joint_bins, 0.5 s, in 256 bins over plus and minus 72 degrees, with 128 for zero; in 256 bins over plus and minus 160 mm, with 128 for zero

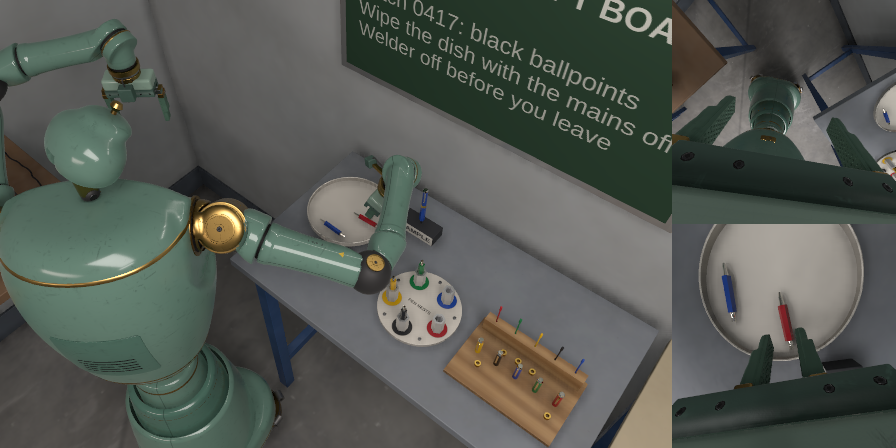R joints -37 66 48 96 123 -100 -34, 327 -563 926, 22 29 -93, 79 -61 0, 28. L joints 129 11 -92 89 -98 116 -140, 412 -1 1201, 0 0 -100, 0 -100 0, 110. Torso joints 328. Base. Camera -676 -495 2166, 61 2 -79, 0 -100 -3

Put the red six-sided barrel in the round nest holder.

131 129 119 127 122 135 126 64 128 128 128 128 128 128 128 255 128 128 128 128
